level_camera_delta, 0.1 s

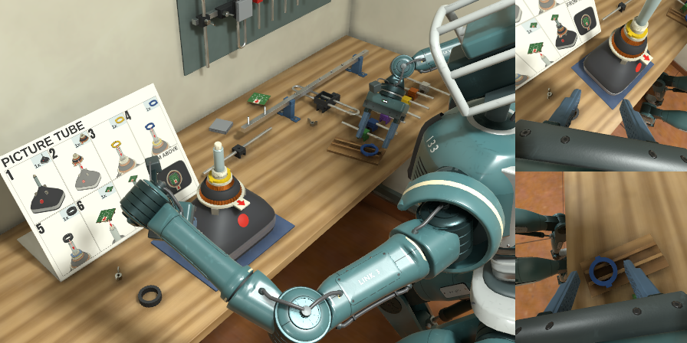R 307 946 1306, -35 82 -45, -79 -1 62, 70. L -169 787 815, 8 79 60, 99 1 -14, 62. Base. Camera 1759, -1 63 78, 100 1 0

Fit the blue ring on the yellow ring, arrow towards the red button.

R497514496500500500500 L500500500 B500500500
